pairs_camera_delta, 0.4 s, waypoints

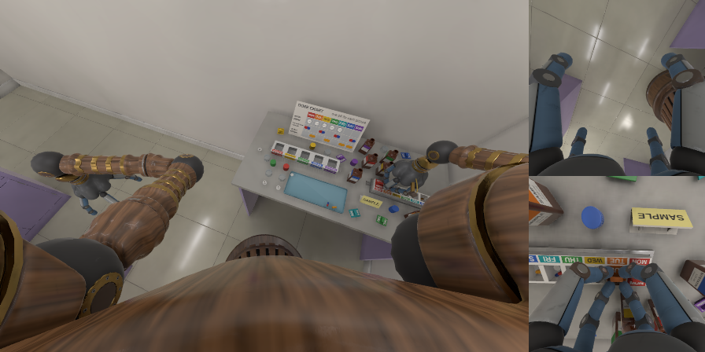R 616 45 868, 0 45 89, -43 -81 41, 23, tips 0 -22 179, 20 -2 178, -2 21 178, -20 2 178. L -681 88 821, 0 44 90, 67 -66 33, 195, tips 0 110 179, 110 0 179, 0 -110 179, -110 0 179. Camera 845, 0 -45 -90

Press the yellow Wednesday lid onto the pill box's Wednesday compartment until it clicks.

R: position x=+0 y=-1 z=+0 grip=+5 thumb thumb_x=+0 thumb_y=-3 thumb_z=+0 index index_x=+4 index_y=+0 index_z=+0 middle middle_x=+0 middle_y=+2 middle_z=+0 ring ring_x=-4 ring_y=-1 ring_z=+0 | L: position x=+0 y=+0 z=+0
